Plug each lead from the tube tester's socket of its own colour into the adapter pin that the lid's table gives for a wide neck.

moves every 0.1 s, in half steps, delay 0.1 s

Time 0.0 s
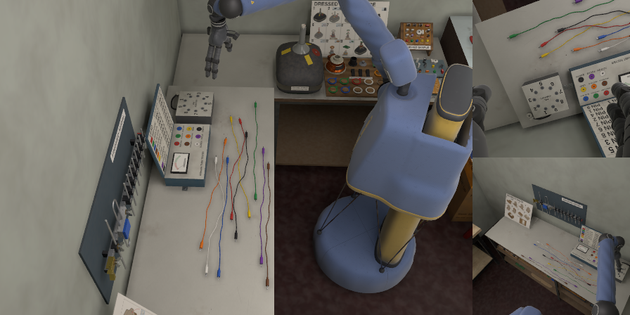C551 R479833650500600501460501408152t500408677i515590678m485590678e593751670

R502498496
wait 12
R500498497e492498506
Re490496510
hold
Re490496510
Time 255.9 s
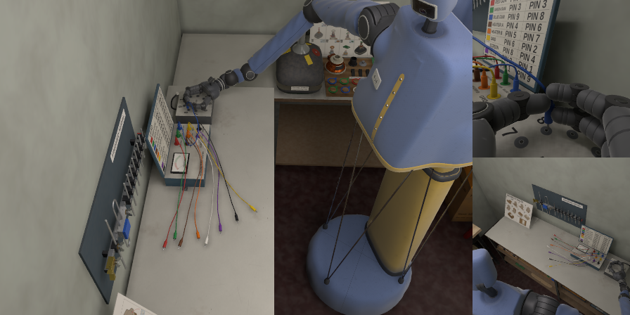C551 R437903656422504438438491578000t500488659i515503660m485511661e587823726

R503524500
R504528499
R503498500500500500500
hold
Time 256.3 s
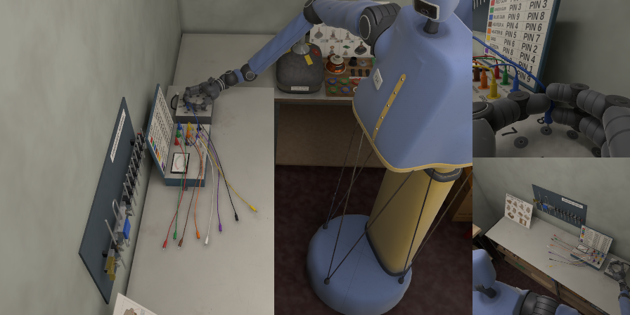C551 R437903656422504438438491578000t500488659i515503660m485511661e587824725

hold
hold
hold
hold
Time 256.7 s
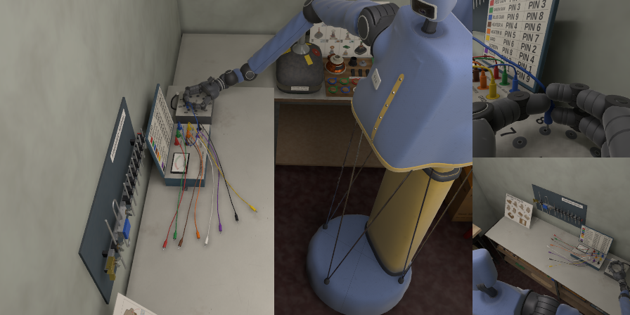C551 R437903657422504438438492578000t500488659i515503660m485511660e588823726

R504496499500500500500
R504494499
R506488498
R507480500
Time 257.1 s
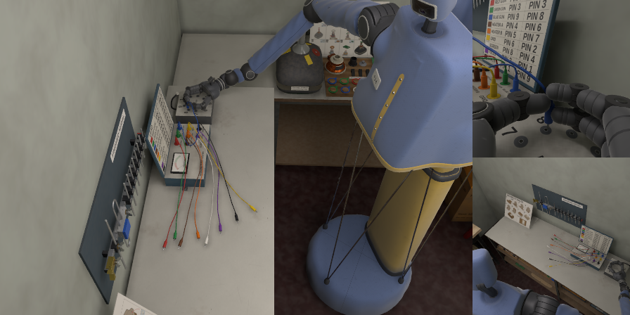C551 R437903657422504438438492578000t500488659i515503660m485511661e588823726

R507476503
R507478503
hold
hold
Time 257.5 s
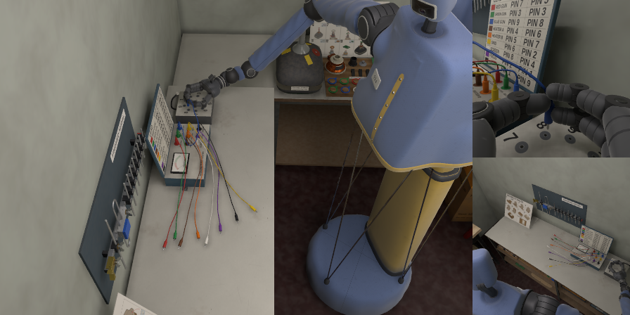C551 R438900657422504438438492578000t500488659i515503660m485511661e589820728

hold
hold
hold
R504500499499500498500
R506506501496500498500
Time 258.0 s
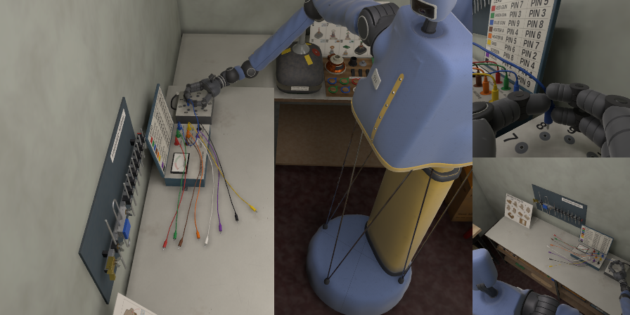C551 R438899657422504438438492578000t500488659i515503660m485511661e589820728

R506508501493500497500
R504508499492502496500
R500506497
R498504497
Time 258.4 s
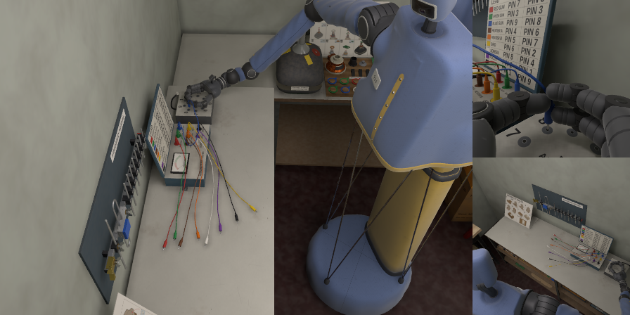C551 R439902658421503438438497578000t500488659i515503660m485511661e589822727

R495502493
R497504495
R500506497
R503506500
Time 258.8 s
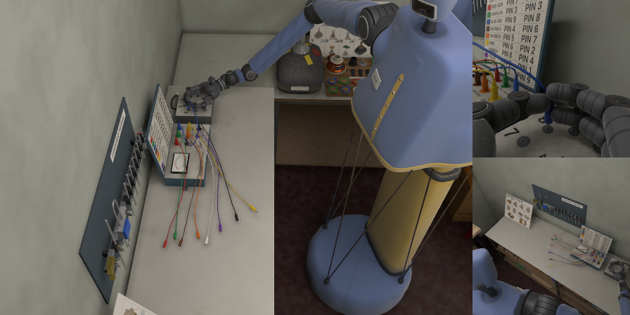C551 R437903657421503438438497579000t500488659i515503660m485511661e589824726

R504508499
R502510499
R502512499
R502512499
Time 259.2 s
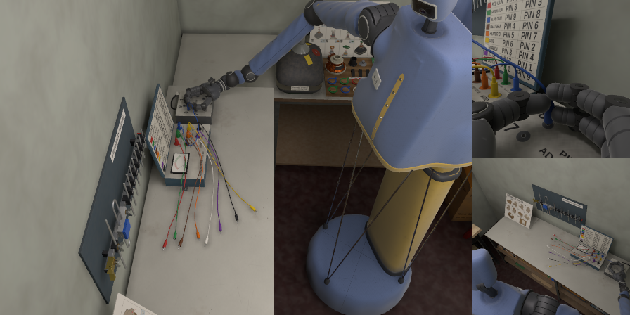C551 R437905657421503438438497578000t500488659i515503660m485511661e589826725

R503514498
R504518499
R503516500
R504518499
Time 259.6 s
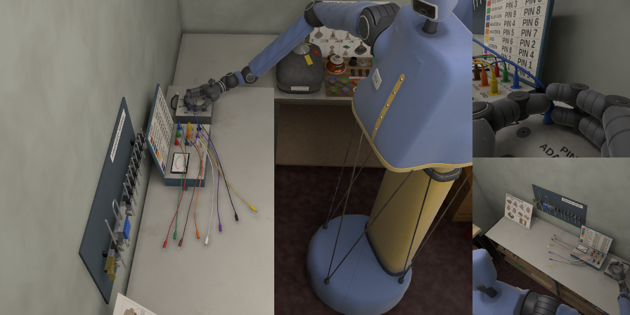C551 R437907657421503438438497579000t500488659i515503660m485511661e589828724

hold
R500498500
R503498500
hold
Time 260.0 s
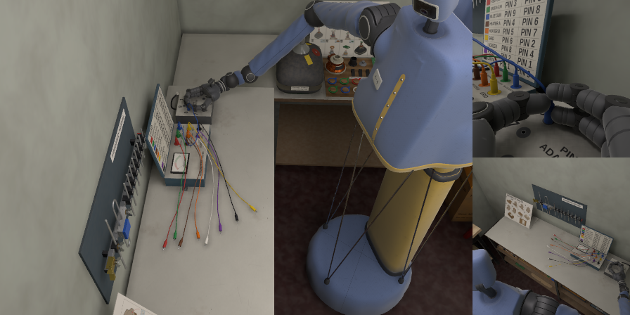C551 R437907657421504438438497579000t500488659i515503660m485511661e589827724

hold
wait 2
R504498499i500484489
R504496499t500517487i500488491m500485491
Rt500505494i500502496m500497496
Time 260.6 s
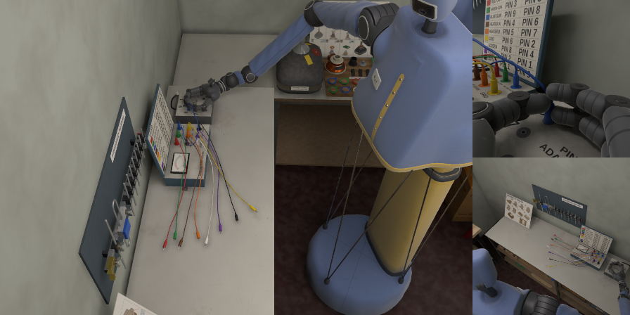C551 R437907657421503438438497579000t500488660i515503660m485511661e589827724

R506494501t500493499i500515499m500508499
R519486509t500489501i500518500m500511500
R533474516501498502500t500488501i500517501m500512500
R546448506506496501500t500494500i500508501m500506501
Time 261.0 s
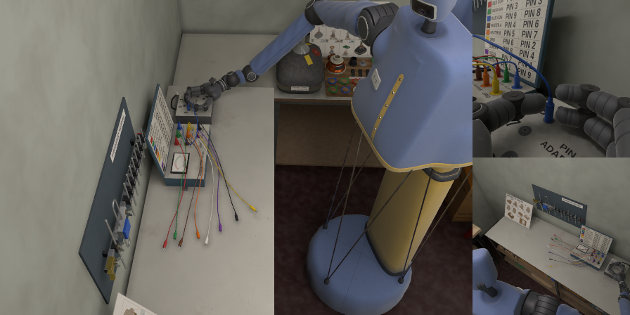C551 R440905659421503438438497579015t500480659i515517659m485518660e590826725

R553424485511494502500
R549410445519486506500t500501499i500499500m500499500
R542414411523480508500m500499500
R530428390528474512500
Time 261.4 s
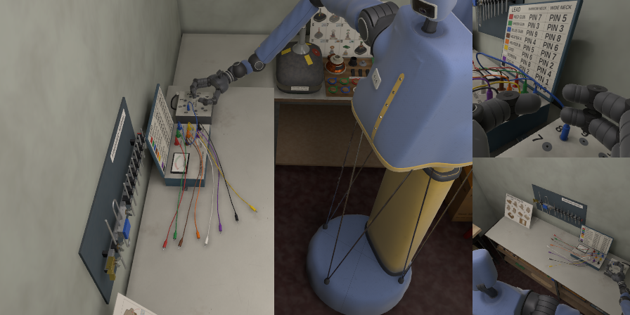C551 R450890652426508434433488573023t500477658i515522660m485522660e592807734

R524442382530470515500e467450506
R519454378532464517500
R516462381532460521500
R512472389532458524500
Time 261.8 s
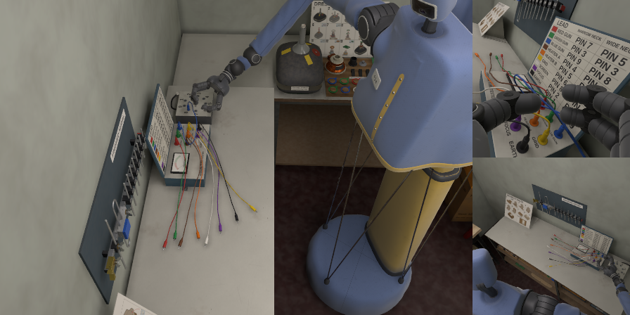C551 R454879627440517422422465552022t500477658i515521660m485522660e586795736

R509478395530458525500
R506482405527458525500
R505486411526458526500
R503488414524458527500
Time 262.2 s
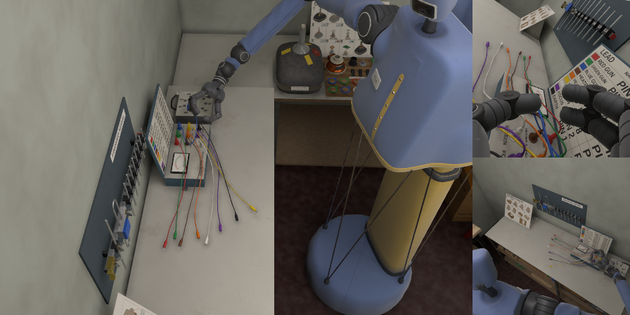C551 R457876606461525412420443519022t500477658i515521660m485522660e578799733

R504490419522460528500
R503490422521460529500
R504492423521460529500
R503494424522460531500
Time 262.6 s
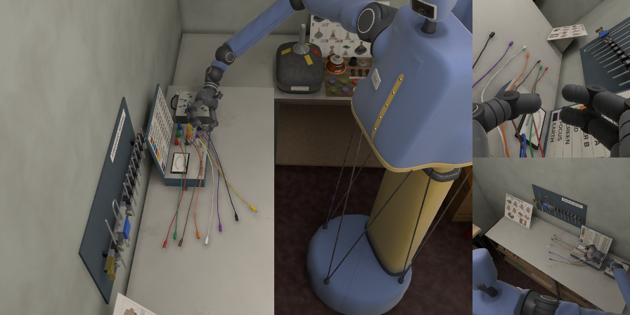C551 R458875589481533408434426487022t500477658i515521660m485522660e567806726

R503496424520458532500
R503496422520456535500
R503498422520456535500
R504498419521454537500
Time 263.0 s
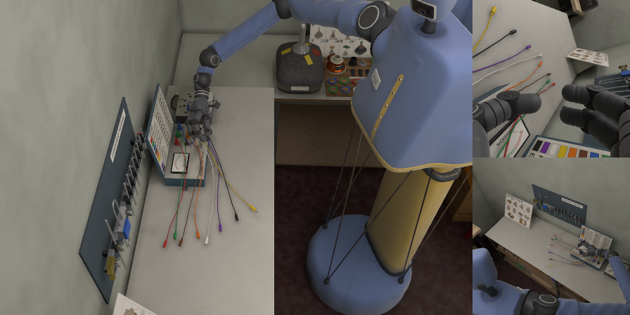C551 R458875573500544410462417460022t500477658i515521660m485522660e550809715

R503500417522452538500
R503502414522448541500e396478412
R504504412522446541500
R504504412522446541500
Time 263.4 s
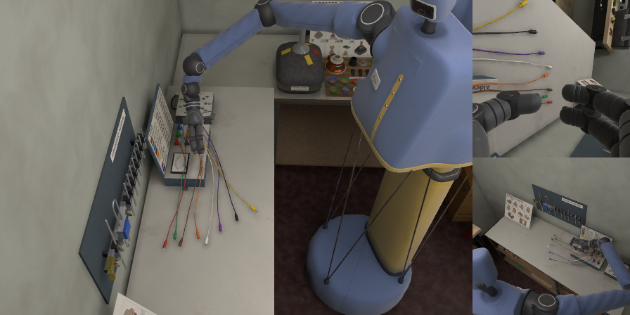C551 R459877555516558420505419442022t500477658i515521660m485522660e531808699

R504508412522446541500
R505510411522446541500
R507512409522446541500
R507514409523446540500
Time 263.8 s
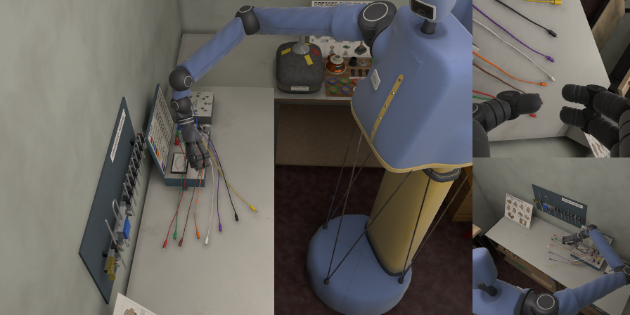C551 R459880537524575438551436443022t500477658i515521660m485522660e511801677

R506516408525446539500e427456366
R506522405524446537500e431454355
R506526405525446536500e442452352
R508532408527448535500e450446347
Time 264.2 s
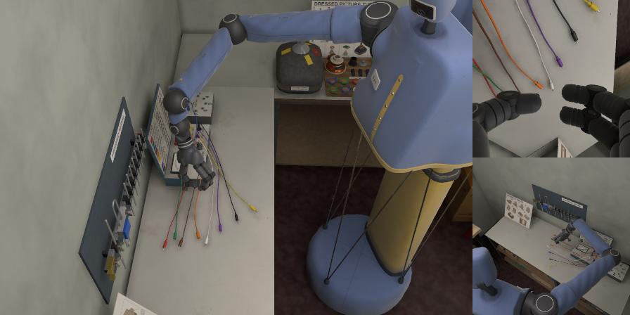C551 R460885519522590462585463463022t500477658i515521660m485522660e495793649

R508538408526450533500e461452341
R507546414526452530500e471448334
R508554421527456528500e484454335
R505554438525462524500e495474351
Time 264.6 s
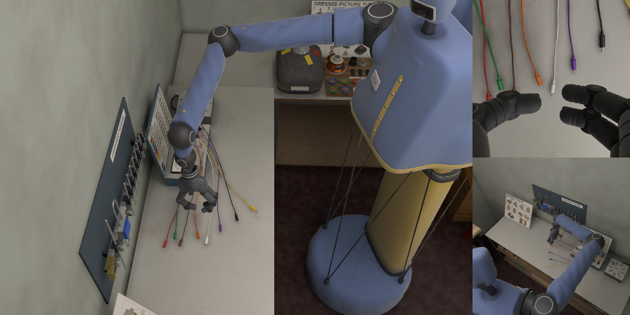C551 R460895501510598486599489494022t500477658i515521660m485522660e487782616

R506554457521470519500
R507548475514480512500
R506538488
R502522496502498503500
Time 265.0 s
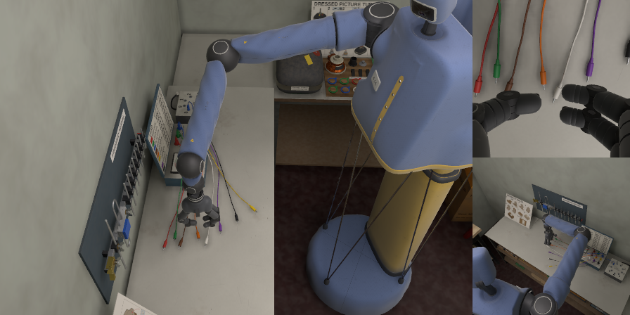C551 R460905493501600500599499513022t500477658i515521660m485522660e487779592

R504510499
hold
hold
hold
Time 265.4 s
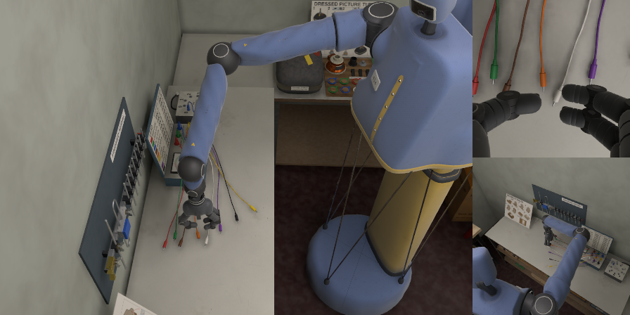C551 R461908493500600500599500513022t500477658i515521660m485522660e487781590

R498504501500500503500
R493514507498498504500
R489526513497496507500
R486534515498494511500
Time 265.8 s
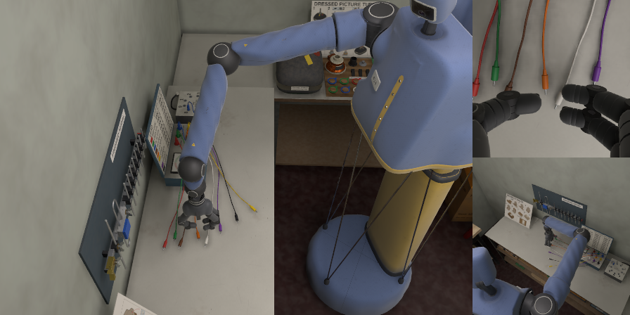C551 R459910494498600500599502514022t500477658i515521660m485522660e487782591

R488540514498492514500
R492542513496490515500
R497540510498492514500
R500534503498494511500
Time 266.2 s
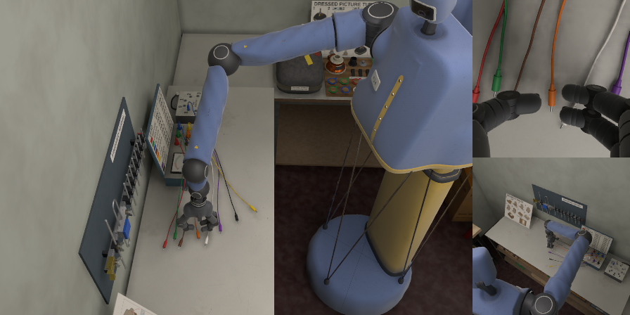C551 R456919497489599497597512520022t500477658i515521660m485522660e487785594

R502526499
R502518499
R503506500498500501500
R503500500
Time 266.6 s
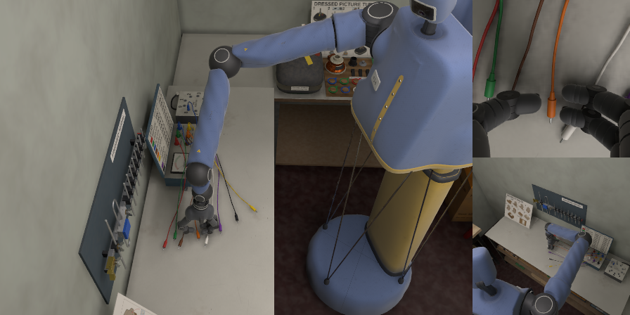C551 R456925497485599497596515522022t500477658i515521660m485522660e488789595

hold
hold
hold
R504500499
R504502499
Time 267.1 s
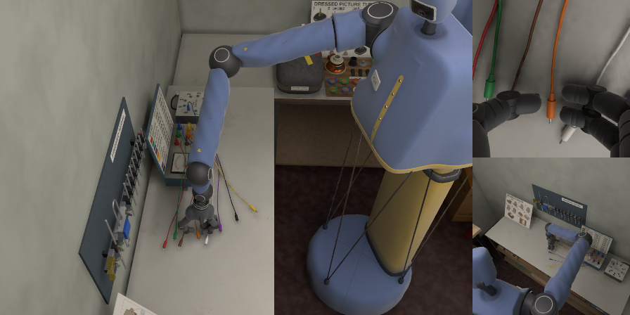C551 R456925497485599496596516522022t500477658i515521660m485522660e488789596

R503504500
R502504499
R502504499
R502504499
